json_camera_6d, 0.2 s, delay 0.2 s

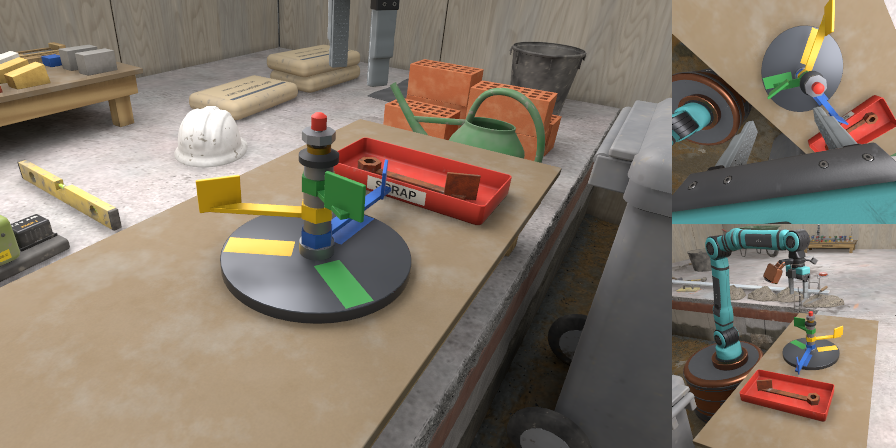R 23 -175 536, -4 86 51, -44 -47 76, 80. Base. Camera 618, 3 -86 -50
{"arm": {"position": [0.023, -0.175, 0.536], "rotation": [-0.895, 0.198, -0.400, -0.445, -0.468, 0.764], "gripper": 0.080}, "base": [0.000, 0.000, 0.000]}

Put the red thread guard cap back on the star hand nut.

{"arm": {"position": [0.034, -0.164, 0.524], "rotation": [-0.895, 0.199, -0.400, -0.445, -0.463, 0.766], "gripper": 0.080}, "base": [0.000, 0.000, 0.000]}
